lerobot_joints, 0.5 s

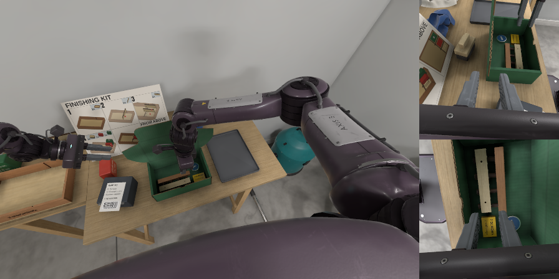R joints 79 17 -102 87 -65 -6 64, 450 15 944, -1 17 -99, 100 7 0, 27. L joints 65 58 -79 65 -63 46 14, 538 273 1020, 6 -82 -57, -100 -7 0, 28. Torso joints 865. Camera 127 -15 1566, 56 -15 -81, -25 -97 0
{"right_j1.pos": 78.5, "right_j2.pos": 17.1, "right_j3.pos": -101.6, "right_j4.pos": 87.3, "right_j5.pos": -65.3, "right_j6.pos": -6.4, "right_j7.pos": 64.3, "right_grip.pos": 25, "left_j1.pos": 64.8, "left_j2.pos": 57.6, "left_j3.pos": -79.3, "left_j4.pos": 65.3, "left_j5.pos": -63.0, "left_j6.pos": 46.5, "left_j7.pos": 13.8, "left_grip.pos": 25, "t1.pos": 864.9}

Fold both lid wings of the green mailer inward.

{"right_j1.pos": 91.5, "right_j2.pos": 28.9, "right_j3.pos": -106.3, "right_j4.pos": 92.6, "right_j5.pos": -71.7, "right_j6.pos": 1.9, "right_j7.pos": 59.3, "right_grip.pos": 25, "left_j1.pos": 61.9, "left_j2.pos": 55.8, "left_j3.pos": -77.9, "left_j4.pos": 66.3, "left_j5.pos": -59.7, "left_j6.pos": 44.2, "left_j7.pos": 15.9, "left_grip.pos": 25, "t1.pos": 866.7}
